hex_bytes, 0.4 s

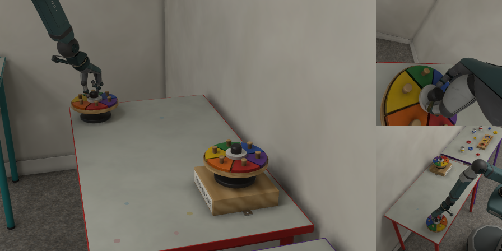R -364 656 1761, 0 100 0, 57 0 82, 22, tips 15 21 124, 15 72 125, 6 44 74. Base. Camera 761, 0 41 91, 100 0 0

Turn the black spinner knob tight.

79D76C7F88017FE840C72800800800800800800800800800800800800
